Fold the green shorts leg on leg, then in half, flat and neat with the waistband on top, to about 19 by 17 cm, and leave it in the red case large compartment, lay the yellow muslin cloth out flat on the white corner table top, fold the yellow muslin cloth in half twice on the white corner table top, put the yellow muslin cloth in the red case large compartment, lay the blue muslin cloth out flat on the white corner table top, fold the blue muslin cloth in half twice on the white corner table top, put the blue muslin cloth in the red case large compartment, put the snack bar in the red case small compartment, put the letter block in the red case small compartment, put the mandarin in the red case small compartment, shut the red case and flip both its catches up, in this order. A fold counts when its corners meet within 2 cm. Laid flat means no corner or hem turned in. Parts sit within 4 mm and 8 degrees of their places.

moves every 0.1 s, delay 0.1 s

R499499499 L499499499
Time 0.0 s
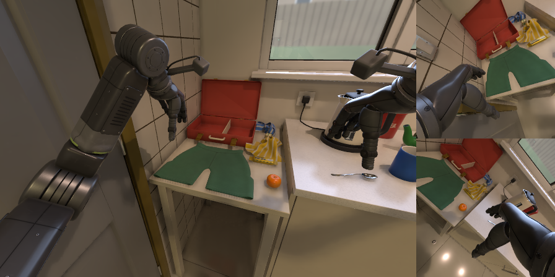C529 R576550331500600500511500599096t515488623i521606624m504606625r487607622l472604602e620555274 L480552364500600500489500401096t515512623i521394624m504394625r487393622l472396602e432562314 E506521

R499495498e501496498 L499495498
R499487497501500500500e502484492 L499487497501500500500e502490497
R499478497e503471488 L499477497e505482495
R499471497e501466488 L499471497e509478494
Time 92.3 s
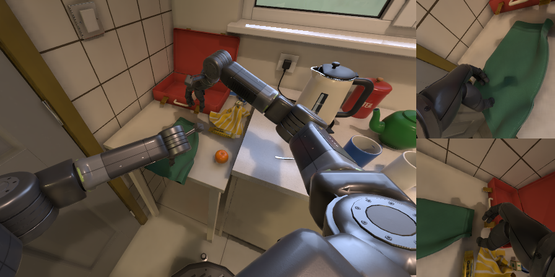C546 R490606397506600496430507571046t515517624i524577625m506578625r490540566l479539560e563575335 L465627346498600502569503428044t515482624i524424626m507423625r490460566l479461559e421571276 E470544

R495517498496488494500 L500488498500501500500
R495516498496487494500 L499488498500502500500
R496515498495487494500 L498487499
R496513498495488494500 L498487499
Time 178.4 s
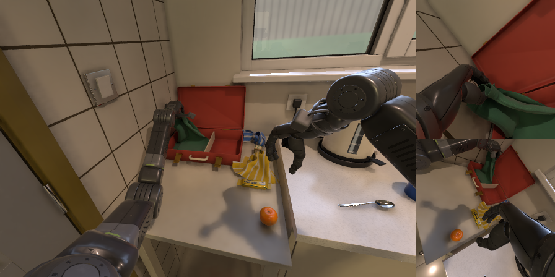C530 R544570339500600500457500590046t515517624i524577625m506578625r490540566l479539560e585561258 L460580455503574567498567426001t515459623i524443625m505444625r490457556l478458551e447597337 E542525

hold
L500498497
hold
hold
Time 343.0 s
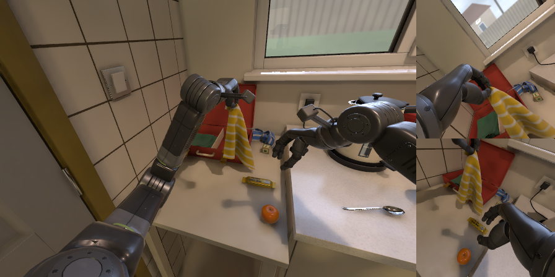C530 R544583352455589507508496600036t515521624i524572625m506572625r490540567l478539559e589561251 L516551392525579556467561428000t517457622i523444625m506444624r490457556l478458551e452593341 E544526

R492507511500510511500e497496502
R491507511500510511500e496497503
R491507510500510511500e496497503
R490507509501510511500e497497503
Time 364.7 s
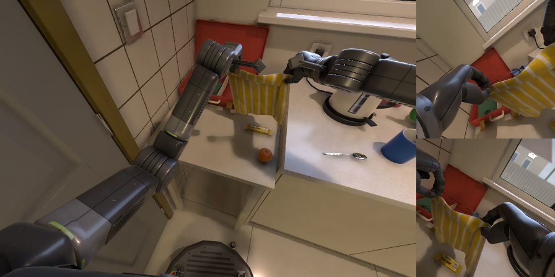C550 R566575375486588544515458589000t516543621i523556624m506554624r490543556l478542551e623537274 L524575392517586547472550418000t517457622i523444625m506444624r490457556l478458551e468594303 E504549

hold
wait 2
R496498501 L496498501
R492498504 L491498503e491497506
R487499508500499499500 L486499506499500500500e483494510
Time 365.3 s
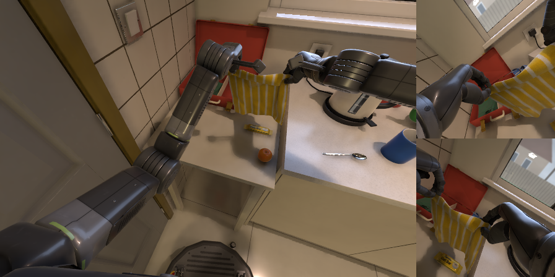C550 R565575376486588544515458589000t516543621i523556624m506554624r490543556l478542551e622538275 L523575393517586547472550418000t517457622i523444625m506444624r490457556l478458551e466594304 E504549

R484500510 L483499508498500500500e478492512
R482499512500499499500 L482499509498500501500e477490512
R482500512 L481500509e476490510
R482500511500499499500 L481500509498500500500e475489509
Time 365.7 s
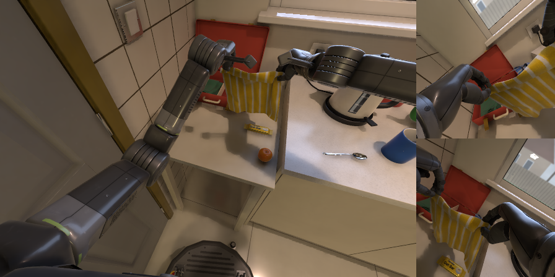C550 R559575380486589544514458590000t516543621i523556624m506554624r490543556l478542551e617537281 L517575396516588546472548417000t517457622i523444625m506444624r490457556l478458551e457590309 E504549

R482501510 L480501509498501500500e475489509
R481501510 L480501509498501500500e476489508
R482501510501499499500 L480502508498500501500e477489507
R482501509 L481501508e479488506
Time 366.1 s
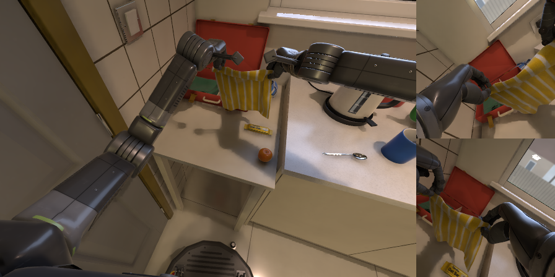C550 R552576385486589543512458590000t516543621i523556624m506554624r490543556l478542551e612536287 L510576400515589543471546416000t517457622i523444625m506444624r490457556l478458551e447586312 E504549

R482503508500499499500 L482502507498500501500e483492504
R482502507500499499500 L482502507e488495502
R482503506 L482504506498500500500
R483503506499499500500 L482503506498500500500
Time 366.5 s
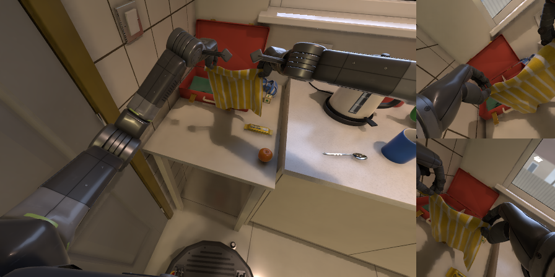C551 R546583390487589543510458590000t516543621i523556624m506554624r490543556l478542551e608542293 L503583405514590541471543415000t517457622i523444625m506444624r490457556l478458551e442589314 E504549

R483505506498499500500 L482505506497500501500
R484507506497500500500 L483507506497500501500
R484510505497500500500 L484509505496500501500
R484511504496500500500 L485511504496500502500
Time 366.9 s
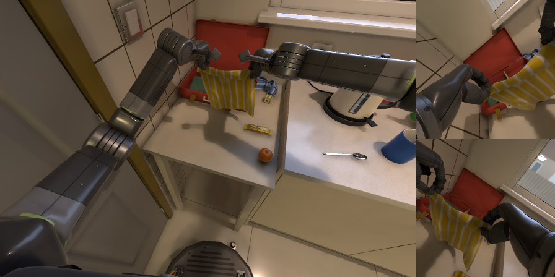C551 R540586393487591540509461592000t516543621i523556624m506554624r490543556l478542551e602544298 L497586407513592537470539413000t517457622i523444625m506444624r490457556l478458551e440589314 E504549

R486510504497500500500 L487510503497500502500
R489508502497500500500 L489509502498500501500
R492507501 L492507501498500500500
L496503500
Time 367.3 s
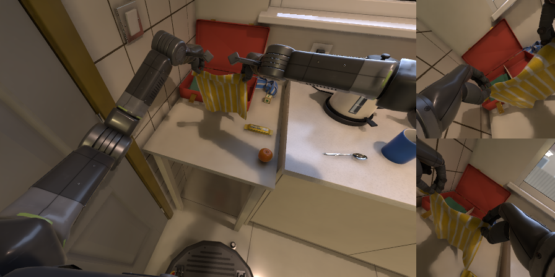C551 R535591394486592536509465593000t516543621i523556624m506554624r490543556l478542551e598545301 L492591409511594533470535411000t517457622i523444625m506444624r490457556l478458551e438589313 E504549

hold
hold
hold
hold
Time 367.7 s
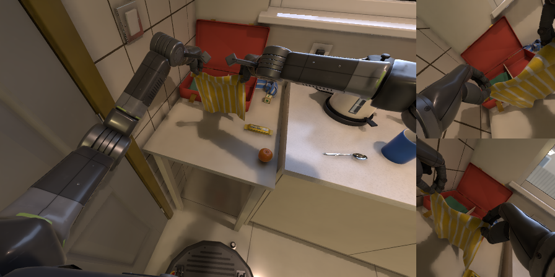C551 R534591394486592536509465593000t516543621i523556624m506554624r490543556l478542551e597545301 L491591409511594532470534411000t517457622i523444625m506444624r490457556l478458551e438589313 E504549

R499499499 L498499499
hold
hold
R499498499
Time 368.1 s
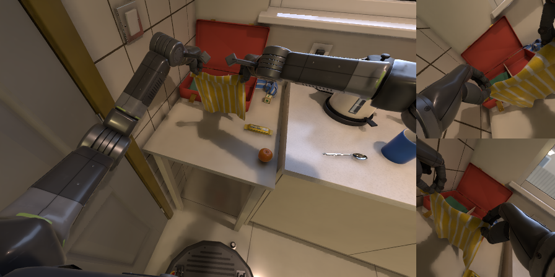C551 R534591394486592536509465593000t516543621i523556624m506554624r490543556l478542551e597545301 L491592409511594532470534411000t517457622i523444625m506444624r490457556l478458551e438589313 E504549

hold
hold
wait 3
Le508504499
Le517509497
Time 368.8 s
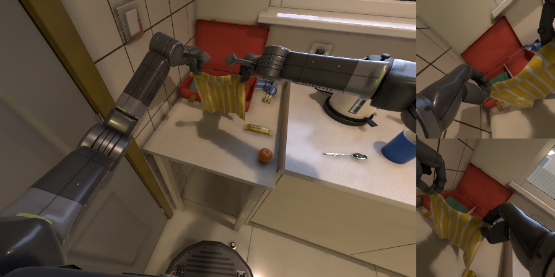C551 R534591394486592536509465593000t516543621i523556624m506554624r490543556l478542551e597545301 L491591409511594532470534411000t517457622i524444625m506444624r490457556l478458551e439589313 E504549

Le523512496
Le524511496
Le524509496
hold
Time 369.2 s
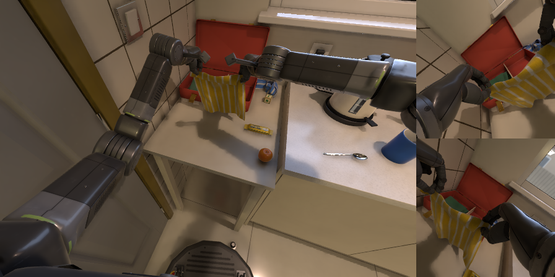C551 R534591394486592536509465593000t516543621i523556624m506554624r490543556l478542551e597545301 L491592409512594532470534411000t517457622i524444625m506444624r490457556l478458551e448594311 E504549

Le509502499
hold
hold
hold
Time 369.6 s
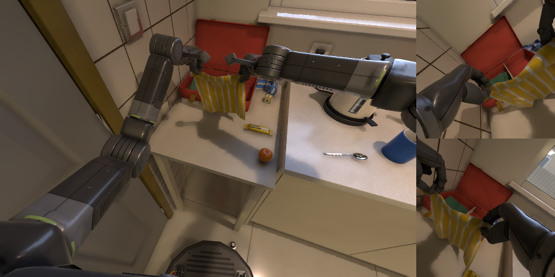C551 R534591394486592536509465593000t516543621i523556624m506554624r490543556l478542551e597545301 L491591409511594532470534411000t517457622i524444625m506444624r490457556l478458551e450594311 E504549

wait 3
R499502497499500501500e500497500 L499501497500500501500
R499505495498500501500e499498500 L498504495499500501500e494500500
R497507493497500500500 L497507493498500501500e490500499
R497509491497500500500 L496508492497500501500e488500499
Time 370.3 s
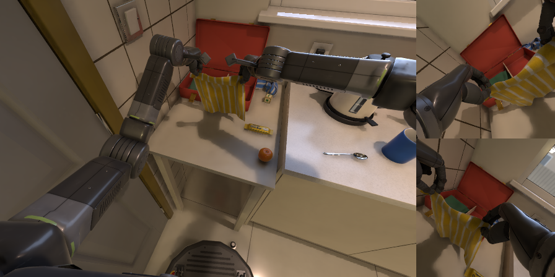C551 R534593393486593534510468594000t516543621i523556624m506554624r490543556l478542551e597544301 L490593408510594531469533411000t517457622i524444625m506444624r490457556l478458551e447595311 E504549

R496512489496500500500 L496512490496500501500e487502499
R496512489496501501500 L495512489496500501500e484502499
R495511489496500501500 L496510489496500501500e483500499
R494511488496500500500 L495511489496500501500e482499499
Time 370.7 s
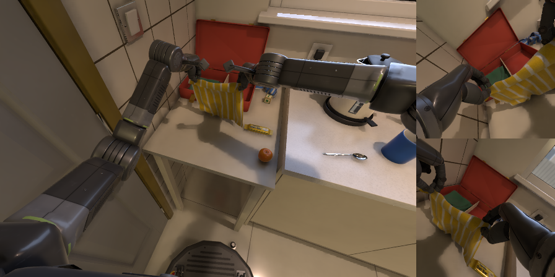C551 R532598389485595528510473596000t516543621i523556624m506554624r490543556l478542551e597546301 L489598404509596526469528409000t517457622i524444625m506444624r490457556l478458551e441596310 E504549

R495511488496500500500 L494510488496500501500e482499499
R493510488496500500500 L493510487496500501500e486501498
R493510488496500501500 L493510487496500502500
R492509487496500501500 L493510488496500502500
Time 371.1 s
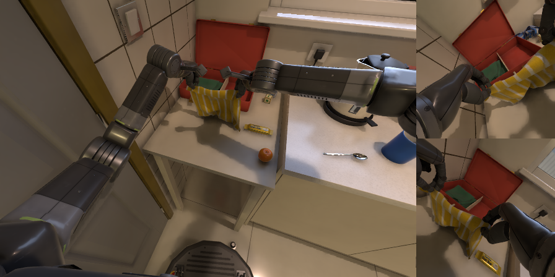C551 R530603384485596523510478597000t516543621i523556624m506554624r490543556l478542551e597547302 L486603399507598521469522408000t517457622i524444625m506444624r490457556l478458551e435597309 E504549

R493510487495500500500 L494510488496500501500
R493509487495500500500 L493510488496500501500
R493509488496500500500 L493510487496500501500
R493509488497500501500 L493509487496500501500
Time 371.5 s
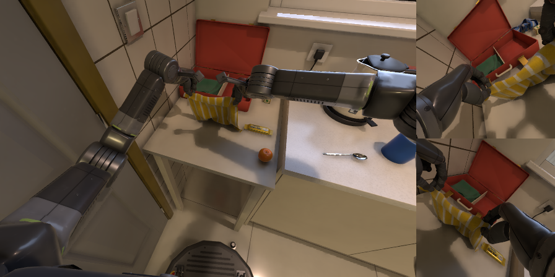C551 R526608379484597517511485598000t516543621i523556624m506554624r490543556l478542551e596548302 L483608394505599515468516406000t517457622i524444625m506444624r490457556l478458551e433600307 E504549

R493510487496500501500 L494509487496500501500
R493510487496500500500 L494510487496500502500
R493510487496500500500 L494510487496500502500
R494509487496500500500 L494509487496500501500
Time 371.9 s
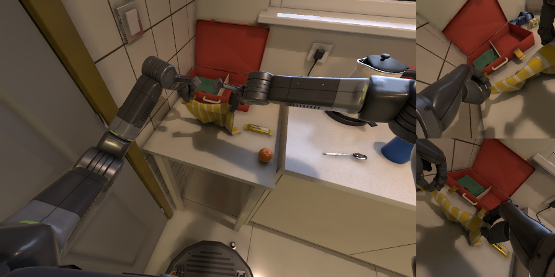C551 R524612375484598512511490599000t516543621i523556624m506554624r490543556l478542551e595550303 L481612389503599510468511406000t517457622i524444625m506444624r490457556l478458551e431602305 E504549

R495509487497500501500 L494509488496500501500
R494508488497500500500 L493509489497500501500
R494506491497500500500 L493507491498500501500
R494504493e498498501 L492505493498500501500
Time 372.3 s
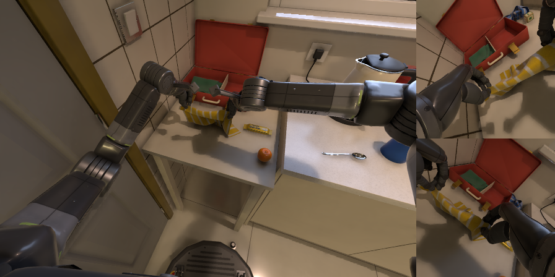C550 R521610369483598508511494599000t516543621i523556624m506554624r490543556l478542551e593546302 L478610384501600506467506406000t517457622i524444625m506444624r490457556l478458551e427599302 E504549

R495502496 L492503496
hold
hold
hold
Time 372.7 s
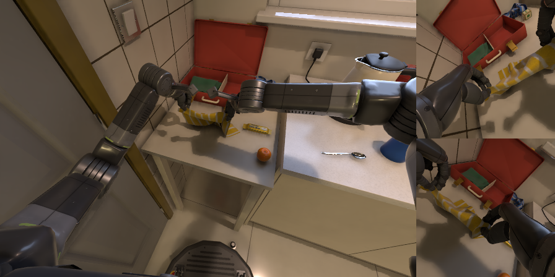C550 R519611368483598507511495599000t516543621i523556624m506554624r490543556l478542551e591545302 L477610383501600505467505406000t517457622i524444625m506444624r490457556l478458551e425599302 E504549

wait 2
R496498499
R495498499 L493500499
R493498499
hold
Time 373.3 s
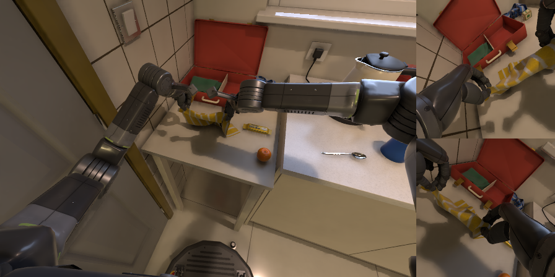C551 R516612367483598507510495599000t516543621i523556624m506554624r490543556l478542551e588547302 L475612382501600505467505406000t517457622i524444625m506444624r490457556l478458551e423600300 E504549

hold
hold
hold
Le510505498
Le521511496
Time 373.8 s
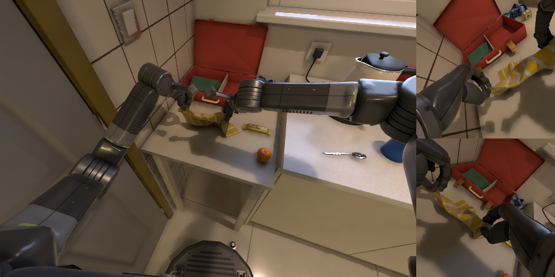C551 R516612367483598507511495599000t516543621i523556624m506554624r490543556l478542551e588547302 L474612382501600505467505406000t517457622i524443625m506444624r490457556l478458551e423601300 E504549

Le531514495
L504498499500500500500e532512495
Le528510495
L502499499
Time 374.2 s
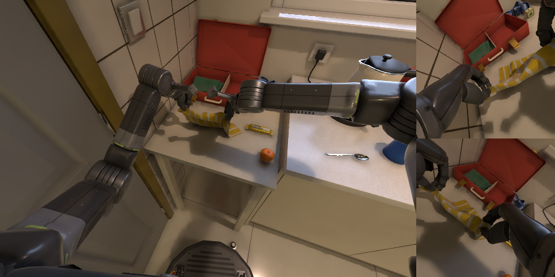C551 R522616369483598507511495599000t516543621i523556624m506554624r490543556l478542551e595551303 L479616384502600505468505406000t517457622i524444625m506444624r490457556l478458551e442610300 E504549

hold
hold
hold
hold
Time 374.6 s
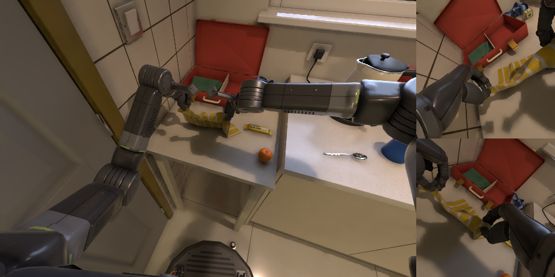C550 R519611368483598507511495599000t516543621i523556624m506554624r490543556l478542551e593546302 L477611383502600505467505406000t517457622i524444625m506444624r490457556l478458551e440605298 E504549

hold
hold
hold
R498499500 L499499500 B500499500
